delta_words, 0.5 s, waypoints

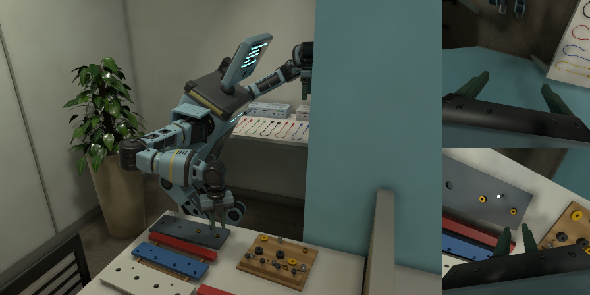R -44 713 1004, 0 100 0, 98 0 20, 24. L 393 401 1587, 0 100 0, 41 0 91, 110. Base. Camera 1547, -2 38 92, 100 5 0

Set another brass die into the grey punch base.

R right 155 down 2 near 110 cw 16 L down 1 tipaway 0 B500500500
